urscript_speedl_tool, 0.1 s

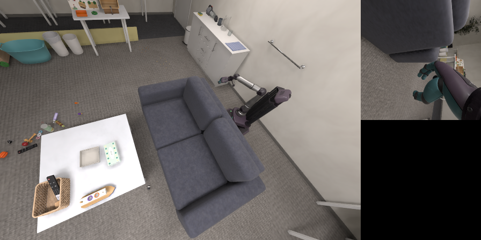R 778 1164 1311, -1 85 53, -98 10 -18, 41, tips 15 19 124, 23 75 125, 6 75 125, -10 40 66, -21 39 59. Base. Camera 1864, 14 87 48, 99 -16 0

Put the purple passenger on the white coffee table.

speedl(in_tool([0.000, 0.000, 0.000, 0.00, 0.00, 0.00]), a=5)
rq_move(147)
set_thumb([0.000, 0.000, 0.000])
set_index([0.000, 0.000, 0.000])
set_middle([0.000, 0.000, 0.000])
set_ring([0.000, 0.000, 0.000])
set_little([0.000, 0.000, 0.000])
set_base([0.123, -0.166, 0.07])
